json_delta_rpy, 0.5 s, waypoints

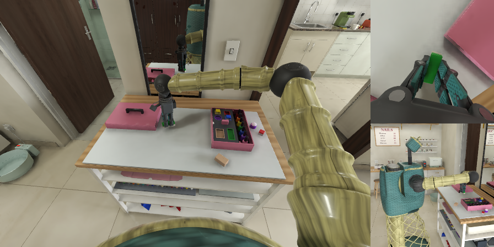R 753 13 65, 0 0 -100, 98 19 0, 23. Base. Head -7 43. Camera 133 -10 617, 73 -9 -68, -12 -99 0

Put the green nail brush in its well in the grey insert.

{"arm": {"position": {"x": -36.2, "y": -91.5, "z": 47.5}, "rotation": {"roll": 0.5, "pitch": 0.4, "yaw": 18.5}, "grip": 0.15}, "head": {"pan": 0.1, "tilt": 0.0}}
